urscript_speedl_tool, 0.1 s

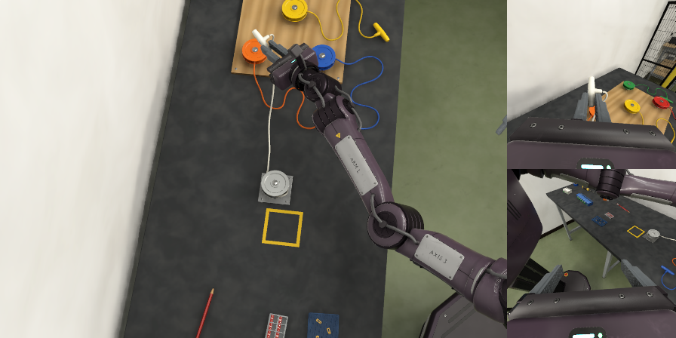R 500 1538 719, -54 63 -56, -73 -2 68, 110. L -39 1619 1030, -58 33 75, 79 0 61, 12. Camera 1854, -4 91 40, 100 5 0

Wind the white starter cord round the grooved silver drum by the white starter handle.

speedl(in_tool([0.000, 0.000, 0.000, 0.00, 0.00, 0.00]), a=5) # right
rq_move(0) # right
speedl(in_tool([-0.150, 0.202, 0.001, -0.26, -0.14, 0.11]), a=5) # left
rq_move(255) # left
